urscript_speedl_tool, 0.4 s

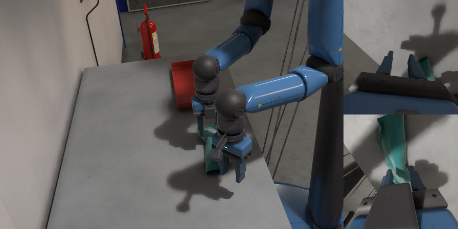R 38 773 1013, 0 100 0, -100 0 -4, 45. L 83 764 804, 0 100 0, -75 0 67, 40. Base. Camera 847, -6 57 82, 99 11 0

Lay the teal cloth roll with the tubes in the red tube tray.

speedl(in_tool([0.007, -0.004, 0.016, 0.00, 0.00, -0.03]), a=5) # right
rq_move(55) # right
speedl(in_tool([0.000, 0.000, 0.000, 0.00, 0.00, 0.00]), a=5) # left
rq_move(145) # left
set_base([0.000, 0.000, 0.000])
